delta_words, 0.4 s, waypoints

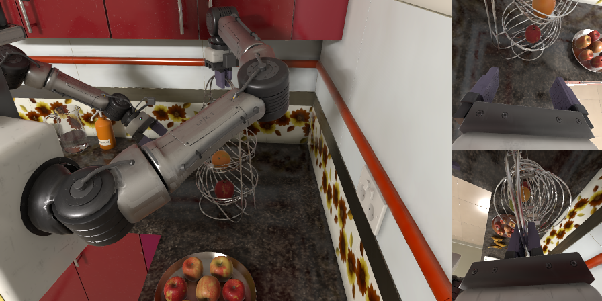R -10 319 906, 0 100 0, 87 0 50, 9. L -250 547 966, 75 64 -16, -21 0 -98, 93. Base. Camera 796, -1 53 85, 100 1 0

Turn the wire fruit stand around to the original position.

R right 2 up 10 cw 7 close 3 L right 1 tipaway 0 B500500500
